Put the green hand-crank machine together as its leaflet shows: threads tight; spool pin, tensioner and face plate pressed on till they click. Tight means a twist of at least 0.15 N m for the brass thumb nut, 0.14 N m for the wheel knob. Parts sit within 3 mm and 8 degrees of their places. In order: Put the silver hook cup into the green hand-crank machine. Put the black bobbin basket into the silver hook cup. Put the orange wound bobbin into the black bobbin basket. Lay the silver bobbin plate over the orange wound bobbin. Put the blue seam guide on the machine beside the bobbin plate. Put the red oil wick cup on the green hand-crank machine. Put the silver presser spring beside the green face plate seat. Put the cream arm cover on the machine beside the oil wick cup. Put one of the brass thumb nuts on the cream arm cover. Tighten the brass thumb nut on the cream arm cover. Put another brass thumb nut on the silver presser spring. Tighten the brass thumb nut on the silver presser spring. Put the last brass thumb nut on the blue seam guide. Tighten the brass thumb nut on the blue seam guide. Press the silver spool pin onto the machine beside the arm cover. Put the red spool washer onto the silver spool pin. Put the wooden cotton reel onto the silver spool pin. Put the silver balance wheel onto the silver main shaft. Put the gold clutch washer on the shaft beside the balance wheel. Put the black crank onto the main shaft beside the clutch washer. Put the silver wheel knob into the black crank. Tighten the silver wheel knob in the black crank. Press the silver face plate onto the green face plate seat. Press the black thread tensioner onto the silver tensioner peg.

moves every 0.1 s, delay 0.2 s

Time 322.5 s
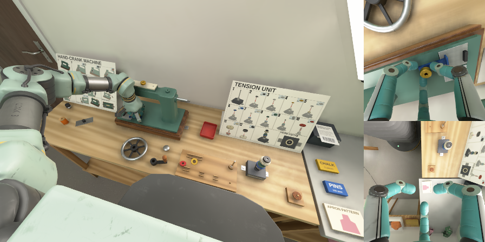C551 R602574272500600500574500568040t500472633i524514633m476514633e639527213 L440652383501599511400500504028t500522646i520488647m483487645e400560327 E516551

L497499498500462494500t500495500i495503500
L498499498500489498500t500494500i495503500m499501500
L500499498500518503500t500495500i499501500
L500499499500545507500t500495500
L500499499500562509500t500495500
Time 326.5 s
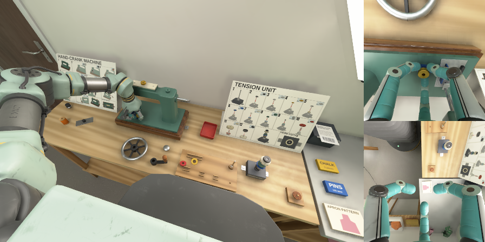C551 R602574272500600500574500568040t500472633i524514633m476514633e639527214 L439652383502599511402504480021t500514647i515491647m478489647e399561327 E516551

L502499499501550507500t500502501i504497502m500499500
L501499498500519503500t500503500i505496501m499497500
L501499498500486498500t500503500i505497501m498497500
L500498499500456494500t500506500i506497500m496497500
L500499499500438491500t500507500i504498500m499499500
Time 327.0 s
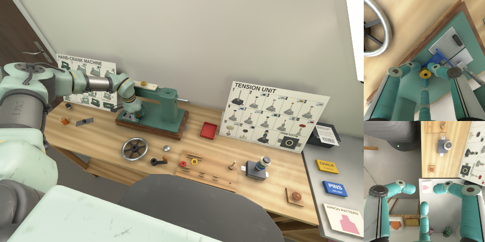C551 R602575272500600500574500568040t500472633i524514633m476514633e640528214 L439653383499599512417493555024t500517647i516491647m477489647e401558328 E516551

L499499499500429489500t500505499i502499499m503501499
L499499499500428489500t500494499i494503499m507503499
L499499499500434490500t500494500i495503500e496507496
L499498499499450493500i495503500m505502500
L499499498499482497500t500495500i495503500m500500499
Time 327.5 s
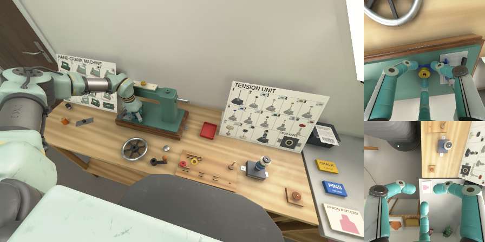C551 R602575272500600500574500568040t500472633i524514633m476514633e639528214 L439653383502599512401504484031t500523647i520489647m478488647e399561327 E516551

L499499498500515502500t500495500i497501500m499500500
L500499499501544506500t500495500i499500500
L500498499501562509500t500499500i497502499m501501500
L500499499501571511500t500495497i491506495m509505496
L500498500501573511500t500490494i486509492m515508493e509491507
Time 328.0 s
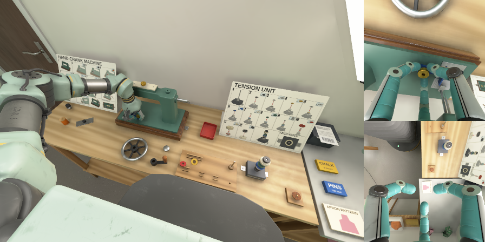C551 R602575272500600500574500568040t500472633i524514633m476514633e639528214 L439653383502599512407507464022t500515647i515491648m478487647e399562327 E516551

L501498503501567510500t500487493i485509491m522510490
L502497505501555507500
L503496507502537504500i494502497
hold
Li492501496m518512492
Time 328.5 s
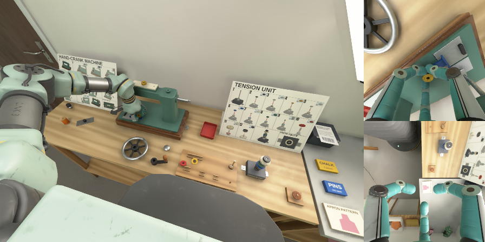C551 R602574273500600500574499568040t500472633i524514633m476514633e640527215 L438653382499599510413494549013t500510644i502499640m470488648e401559329 E516551

Lm516514492
L505498502
L500498499500500500500i489500495m515515492
hold
hold
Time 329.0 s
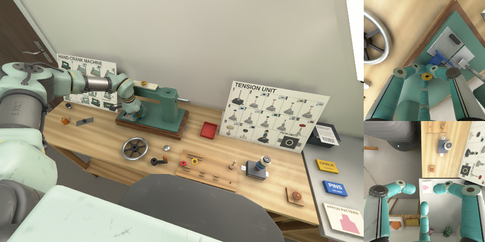C551 R602574273500600500574499568040t500472633i524514633m476514633e640527214 L438653383499599511423492563013t500511645i505500642m476486648e401558329 E516551

Lt501490495m516516492
hold
L500499499500500500500
Lt501490495i490500495m516516492
Lt501490494m516516491
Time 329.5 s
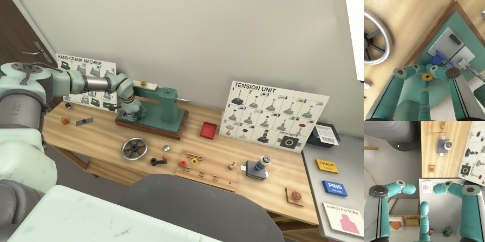C551 R602574272500600500574500568040t500472633i524514633m476514633e639527214 L438653382499599511423492563013t500511645i504500641m475487648e400558328 E516551

Lt501490495m517515491
L500499499500500500500t501491495i491501495
Lt502491495m519513491
Lt502491495
Lt502491495
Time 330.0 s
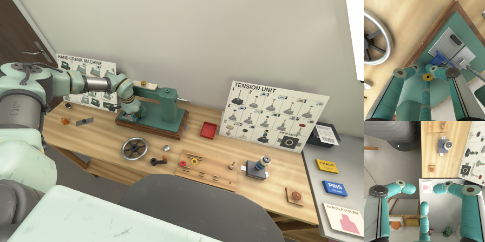C551 R602574272500600500574500568040t500472633i524514633m476514633e639527214 L438653382499599511423493564013t500510645i503499641m472490648e400558328 E516551

Lt502491495
Lt502491495i492502495m520512491
Lt502491495
Lt502491495
Lt500492495
Lt500495497i495501497m512508495
L500498501501499500500t500500499i499500500m502501500
L500498502501493499500t500502500i501499500m499499500
L501498502501480497500t500503500i502498500m498499500
L501499501500464495500t500503500i503497500m497499499
L501499500500448493500t500507500i507495501m497498499
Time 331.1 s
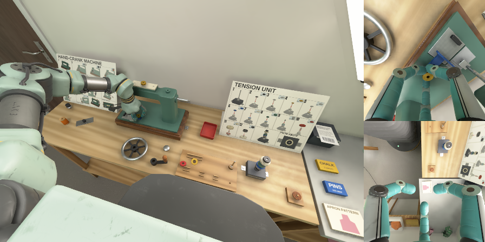C551 R602574272500600500574500568040t500472633i524514633m476514633e639527214 L438653382499599511422493563016t500512645i504499641m471488648e400558328 E516551

L501499500499436491500t500508501i511492503m501498499
L500499500499429490500i513490504m505499499
L500498500500429489500t500499502i503497504m508500499e496507496
L500498499500436491500t500498501i500500502m507501499
L500498499500455493500t500496501i498502501m506502500
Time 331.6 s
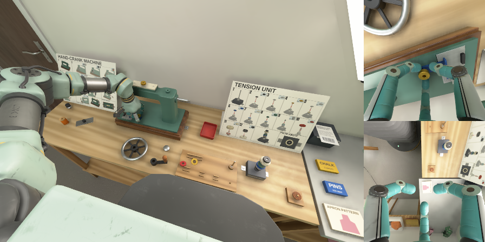C551 R602574272500600500574500568040t500472633i524514633m476514633e639527214 L438653383501599511400501502032t500521645i516491644m471486647e399561327 E516551

L501499499500486498500t500495500i496503500m505502500
L500499499500519502500t500495500m504502500
L500499499500546507500t500495500i500499500m501500500
L500499499500563509500t500495500i501499500
L501499499501572511500t500495500
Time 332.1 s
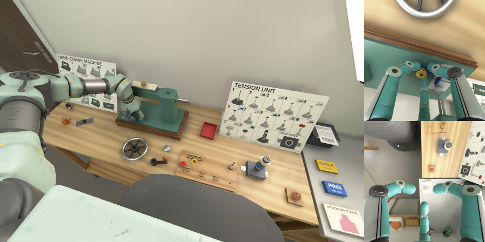C551 R602575272500600500574500568040t500472633i524514633m476514633e640528214 L439653383503599512411508455022t500515647i516491647m478488647e398563326 E516551

L501498499501572510500t500512500i504498500m504500499e510491508
L502498501501566509500t500515499m508500498
L501498502501548507500t500514499m511501497
L499499500500515503500t500503500m509501498
L499499498500482498500
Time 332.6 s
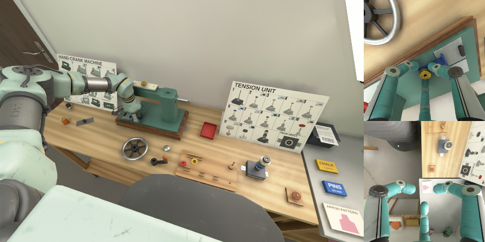C551 R602575272500600500574499568040t500472633i524514633m476514633e640527214 L439653383500599511408496539031t500521647i519489647m475488648e401559328 E516551

L499498498500454493500
L499498498500437490500t500499500
L499499499500428489500t500499500m504503498
L499499500499427489500t500495500i495503500m501504499
L499499501499434490500t500495500m499505500e498507498
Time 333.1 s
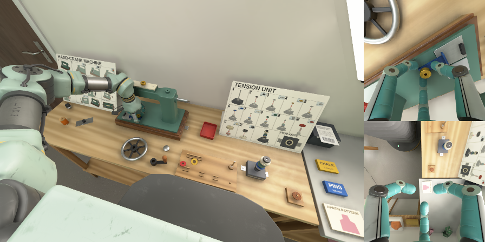C551 R602574272500600500574500568040t500472633i524514633m476514633e639527213 L439653383501599511403498523032t500524647i520488647m481485647e400560327 E516551

L498498500500452493500t500495500i495503500
L499498499500484498500t500495500i495503500m499504500
L499498499500518503500t500495500i499501499
L500498499500546507500t500495500
L500499499500563509500t500495500
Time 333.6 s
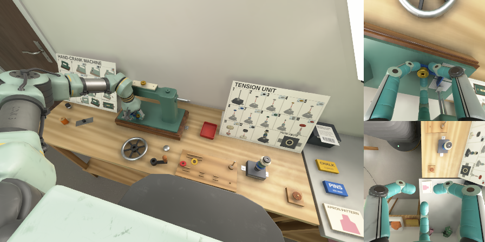C551 R602574272500600500574500568040t500472633i524514633m476514633e639527213 L439652383503599512414509450024t500518647i516491648m479487647e398562326 E516551

L500499499501572510500t500495500m502500499
L501498499501572510500t500500499e510493508
L502499499501565509500t500501500i500500501m501500500
L502499499500547507500t500503500i502499501m500499500
L501498499500515502500t500503500i503498501m499498500
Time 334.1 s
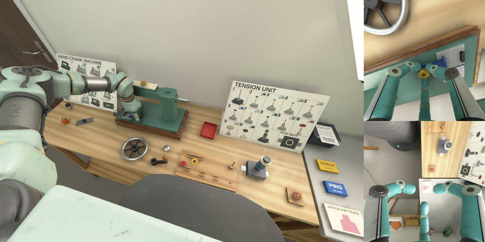C551 R602574272500600500574500568040t500472633i524514633m476514633e640527214 L439652383501599511403498523021t500513647i515492646m477489648e400560328 E516551

L501498499500482497500t500504499i504497500m498498500
L501498500500454493500t500507499i504497500m497497500
L500499500500437491500t500507499m500499499
L500499500500428490500t500504499m503501499e498508498
L500499500500428490500t500495500i494503499m506503499
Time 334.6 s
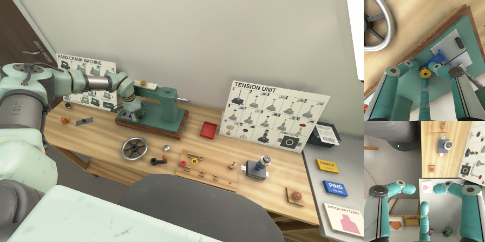C551 R602574272500600500574500568040t500472633i524514633m476514633e639527214 L439652383500599511408496539031t500520647i519489647m475487648e401559328 E516551

L501498499499435490500t500496500i494503499
L501498499499454493500t500496501i495503500m505502500
L500498500500485497500t500495500i496503500m504502500
L500499500500518502500t500495500i495503500m502501500
L499499499501546507500i500500499m500500499
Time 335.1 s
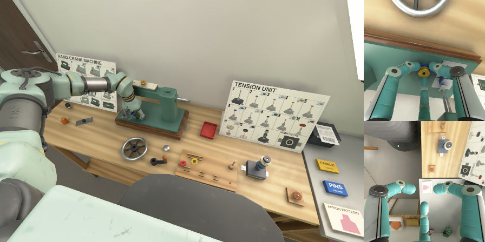C551 R602574272500600500574500568040t500472633i524514633m476514633e639527214 L440652384503599511412508454024t500520647i516491647m480489647e399562327 E516551

L500499499501563509500t500496498i493504496m507504497e510491507
L500499499501572511500t500491495i487508492m514507493
L501498500500572511500t500494497i492506496m509505496
L500498499500565510500t500499500i500501500m501500500
L500498499500547507500t500501501i503498501m498498501
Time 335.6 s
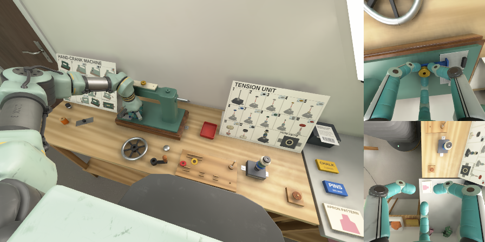C551 R602574272500600500574500568040t500472633i524514633m476514633e639527214 L440653384502599511400501503020t500516647i514491646m481490646e400561328 E516551

L500498498500515502500t500503500i504498501m497497501
L501499499500482497500t500504500i504498501m496497500
L501498499500454493500t500506499i506497500m496497500
L500499500500437491500i504498500m499499500
L500498500500428490500t500502500m502501500
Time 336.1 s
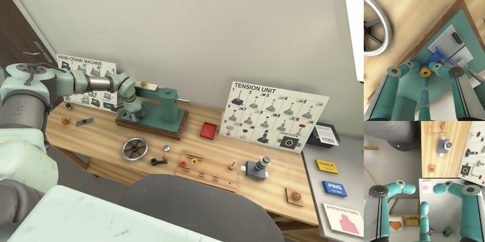C551 R602575272500600500574500568040t500472633i524514633m476514633e640528214 L440653384500599511414494551027t500520647i517490647m478488647e402559329 E516551

L500499499499428489500t500494500i494504500m505502500e498507499
L500498500500435490500t500494500i494504500m505503500
L500498501500454493500t500494499i494504499m505503499
L500497501499485498500t500494500i494504499m505503500
L500498500500518502500t500499500i498501499m505503500
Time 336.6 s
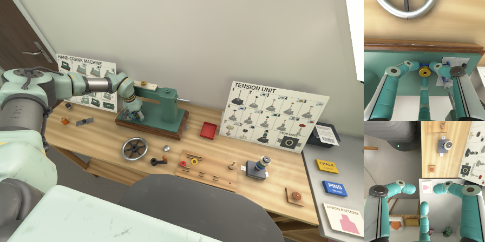C551 R602574272500600500574500568040t500472633i524514633m476514633e639527214 L440652384503599512406507466025t500520647i517490648m480489647e400561327 E516551

L501498499500546506500t500497499i495502498m503501499
L501498499501563509500t500492496i489506494m509505495
L501498500500573511500t500487494i484510491m515508491
L501498503501574511500t500485492i484510490m520510489
L501497507502568510500i489506493
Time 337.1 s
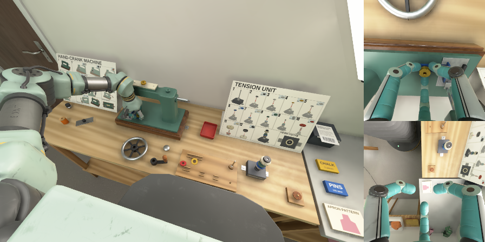C551 R602574272500600500574499568040t500472633i524514633m476514633e639527214 L440652384503599511402505482021t500519648i513492646m480490648e400561328 E516551

L502496510503555507500t500486493
L502497508502536504500i490500495m513515492
L504497506502520502500i487499494m507517494
Li486498494m503519495
hold
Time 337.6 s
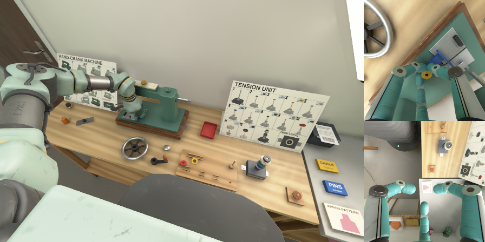C551 R602574273500600500574499568040t500472633i524514633m476514633e640527215 L439652384499599510419493558013t500515645i509503642m491483645e403559330 E516551

Li486497494m502520495
hold
L501499500500500500500
Lt501489495i485497494m502521495
hold
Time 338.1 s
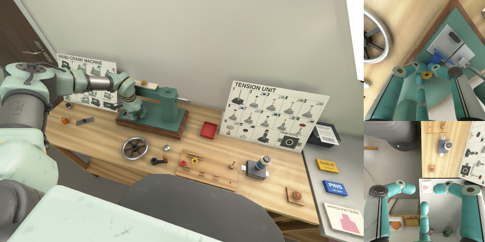C551 R602574273500600500574499568040t500472633i524514633m476514633e640527215 L439652384498599510423492563013t500515646i508503642m490483645e402559330 E516551

Lt501489495m503522494
Lt501489494i487497494
Lt502489494m505521493
Lt502489494
Lt501492496i492500496m506514495
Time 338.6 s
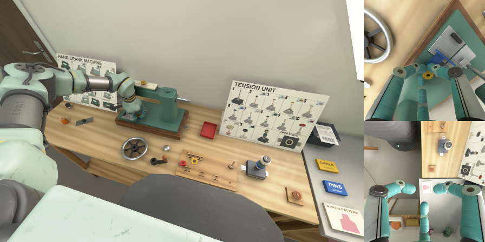C551 R602574273500600500574500568040t500472633i524514633m476514633e639527215 L439652383498600510423493563012t500515646i506502641m486485646e402559329 E516551

L504498506t500498499i498500499m502504499
L506497508502498499500t500501500i501500500m499500500
L506497507502486497500t500502500i501499500m498500500
L506497506502471495500t500503500i501497500m495500500
L504497503501452493500t500503500i501496500m495500500
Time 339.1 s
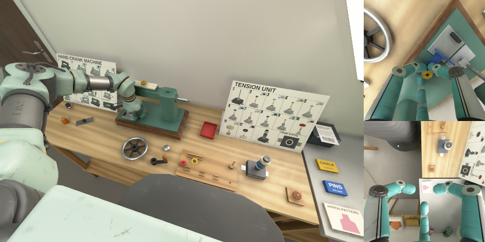C551 R602574273500600500574500568040t500472633i524514633m476514633e640527215 L439652383499599510422493562017t500517646i510502642m487483646e402559329 E516551

L503498501500438491500t500504500i505492501m495501500
L502498500500429489500i507489503m498503500
L502499500500428489500t500496501i501487504m501506501
L500497501500433490500t500496500i501492502e496506496
L500497501499446491500t500496500i501496501m503504500
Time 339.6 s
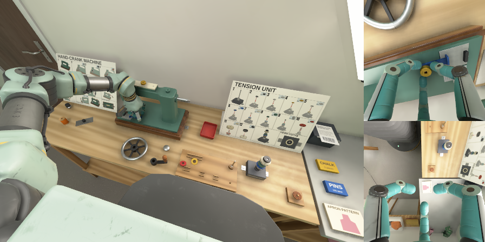C551 R602574272500600500574500568040t500472633i524514633m476514633e639527214 L440652384501599511400502497029t500522646i520494645m480486646e401561328 E516551

L500498501498468494500t500501499m505504499
L500499500499490498500i501500500m505503499
L500498499499505501500t500499500m501500500
L500498498500513502500t500493498i494504498m504503498
L500498498499515502500t500489496i488507495m511507494
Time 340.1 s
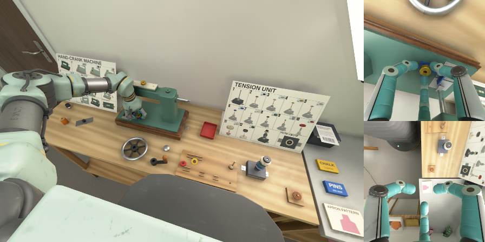C551 R602574272500600500574500568040t500472633i524514633m476514633e640527214 L441652385504599513416510446026t500522646i520488646m484491647e399563327 E516551

L501498499500520503500t500486494i484509492m517510490
L501498499500536506500t500488495i488507494
L502498499500554509500m517510490
L502497499500569511500
L502497499500573512500t500493497i492505496m511507494e513491510
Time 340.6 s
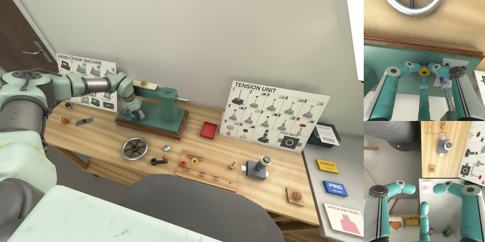C551 R602574272500600500574500568040t500472633i524514633m476514633e640527214 L440652384503599512404507472019t500517646i515491644m485490646e399563327 E516551

L502497499499568512500t500498499i498501499m503502499
L501498499500553509500t500500499i501499500m499499500
L501498499500522504500t500501499i502498500m498498500
L501497500500490499500t500501499i503498500m498498500
L501497500499459495500
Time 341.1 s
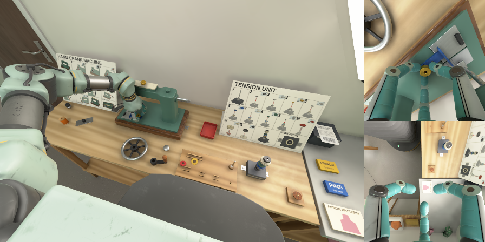C551 R602574272500600500574500568040t500472633i524514633m476514633e639527214 L440652384500599512416494553022t500520646i515491644m483490647e402559328 E516551

L500497500499440492500i499500500
L499498499498429490500e499507499
L499499498499427489500t500501500i500500502m504503500
L499497500499433489500i500501502
L499496501499445491500t500501501i499501502m500501500
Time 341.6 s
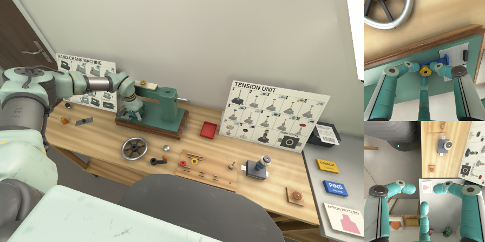C551 R602574272500600500574500568040t500472633i524514633m476514633e639527214 L440652384501599511400501498025t500522646i516490645m482489646e401561328 E516551

L499497501499467495500t500501501i497502501
L499498500499489498500i496503500
L499499499499505501500i495503500m499500500
L500499499499512502500t500499500i499501500m501500500
L500499499500515502500t500494498i493504496m507504497
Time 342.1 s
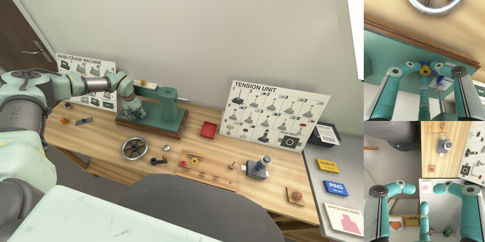C551 R602573272500600500574500568040t500472633i524514633m476514633e639527214 L441651384503599512416510446024t500523647i515491647m482490647e399562327 E516551

L500499499500520503500t500489495i487508492m513508493
L500498499500536506500t500487494i484511489m517510491
L500498499500554509500t500489495i485511490
L500497500500568511500e512491509
L500497500500572512500t500493497i490508494m511507494
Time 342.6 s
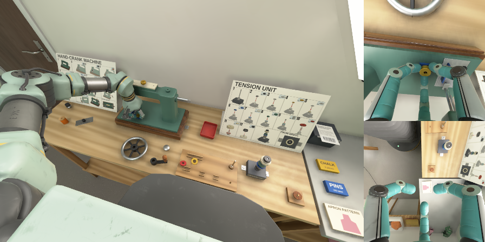C551 R602573272500600500574500568040t500472633i524514633m476514633e639527214 L441652384503599512404507472019t500519645i512491646m484491646e399562327 E516551

L500497500500567511500t500498499i497502499m503502499
L500497500500553509500t500500499i500499500m499499500
L500498500500522504500t500501499i501498500m497498500
L500498501500490499500i502499500m498498500
L501498501499460495500t500501500i502500500
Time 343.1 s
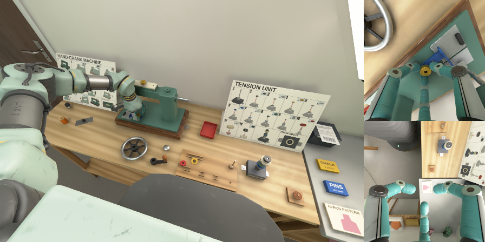C551 R602573272500600500574500568040t500472633i524514633m476514633e639527214 L440651384500599511415494553022t500521646i513489646m483491646e401559329 E516551

L500498500499440492500e501505500
L500498499499429490500
L499498499499427489500t500498501i500503500m503502501
L499497500499433490500i501502500
L499497501499445491500t500497501m501501500
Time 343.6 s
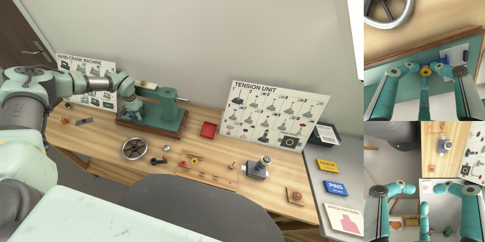C551 R602574272500600500574500568040t500472633i524514633m476514633e639527214 L440652384501599512400502497025t500522646i515489646m482489646e401561328 E516551

L500498500499468495500t500496500m499500499
L500499500499490498500t500497498i496503498m506504497
L500499499499505500500t500494497i491505496m511506496
L500498499499513501500t500490495i486508493m515509493
L500498498500515502500t500491496i489506494m511507494
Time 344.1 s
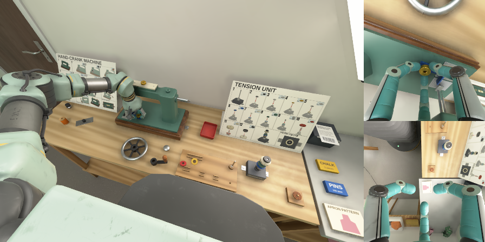C551 R602574272500600500574500568040t500472633i524514633m476514633e640527214 L440652384503599512416509447022t500520646i515491646m484490646e399563326 E516551

L500498499500520504500t500491496i488507494m512507494
L501498499500536506500t500490495i487509492m515508492
L501498499500554509500t500489495i486510491m517509491e510492507
L501497499500568511500i486511492
L501497500500572512500t500493497i490508495m513506494
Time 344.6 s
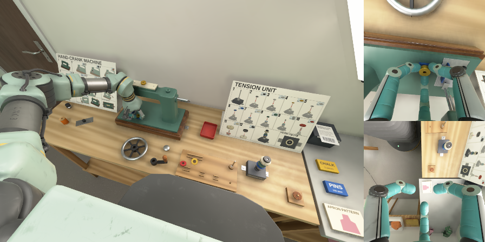C551 R602574272500600500574500568040t500472633i524514633m476514633e640527214 L440652384504599512404507473019t500518645i513491645m484492646e399563327 E516551

L501498500500567512500t500497499i497502499m504501499
L501498500500552509500t500500499i501499500m499499500
L500498499500521504500t500501499i501498500m497498500
L501498500499489499500t500502499i502499500m498498500
L501497500499459495500m499498500e503503502
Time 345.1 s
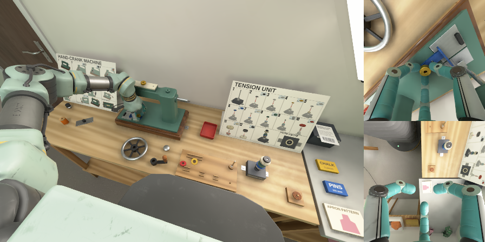C551 R602574272500600500574500568040t500472633i524514633m476514633e639527214 L440652384500599512416494553022t500520646i514490646m483492647e401560328 E516551

L500497500499440492500
L499498499499429490500
L499499498499427489500t500498501i498503501m505502500
L499497500499433489500
L499497501499445491500t500498501i497503500m505502500
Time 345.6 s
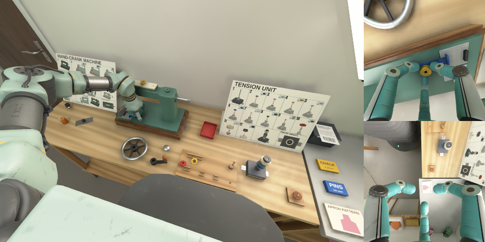C551 R602573272500600500574500568040t500472633i524514633m476514633e639527214 L440652384501599512400502498026t500522645i516489646m481490647e400560328 E516551

L499498500498467495500t500501501i495503500m499501500e503502502
L499498500498489498500t500501500i495503500m498501499
L499499499499505501500t500496498i495503497m506506496
L499499499500512502500t500490496i489506493m514509493
L499499499500515502500t500486494i484509489m519511490
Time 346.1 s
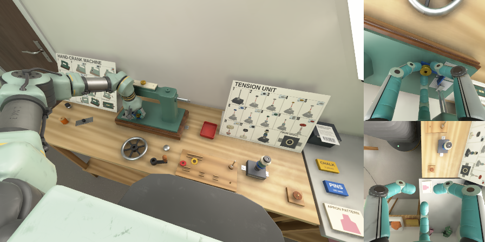C551 R602573272500600500574500568040t500472633i524514633m476514633e639527214 L441651384503599512416509447022t500522647i514493648m483490647e399562327 E516551

L499498499500520503500i483510489
L500498499500536506500i484510490
L500498500500554509500t500489495
L500498500500567511500i485510491
L500497500500572512500
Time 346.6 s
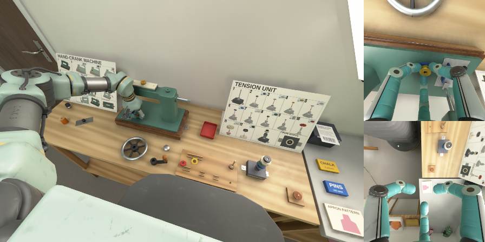C551 R602573272500600500574500568040t500472633i524514633m476514633e639527214 L441652384504599512404507473018t500519646i512492646m485490647e399562327 E516551

L500498500500567512500
L500498500500556510500e511490507
L500498501500538506500
hold
hold
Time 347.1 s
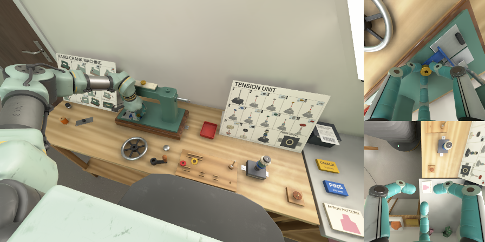C551 R602574272500600500574500568040t500472633i524514633m476514633e639527214 L440652384500599511416494554018t500520646i512493646m486491646e401560329 E516551

hold
hold
hold
L500499499500500500500t500487494i486510491
hold
hold
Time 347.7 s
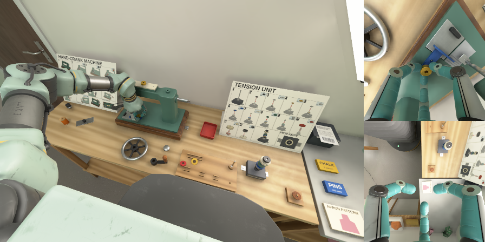C551 R602574272500600500574500568040t500472633i524514633m476514633e639527214 L440653384501599512423493564018t500520646i512492646m486491646e402559329 E516551

Li487509492
L500499499500500500500
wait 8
Lt500493497i493505497m508506496
Lt500499500i499500500m501500500
Lt500501500i501499500m499499500
Lt500502500i502499500m498498500
Lt500503499i503498499m498498499
Li502499500m498499500
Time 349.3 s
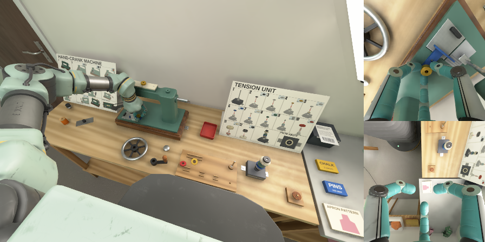C551 R602574272500600500574500568040t500472633i524514633m476514633e639527214 L440653384501599512423493564022t500522647i514492646m484490647e401559329 E516551

Lt500500499
Lt500499500i504498500m497499500
L500498499500495501500i504497500
L500497501499485500500
L500497501499471497500
L499497502499457495500
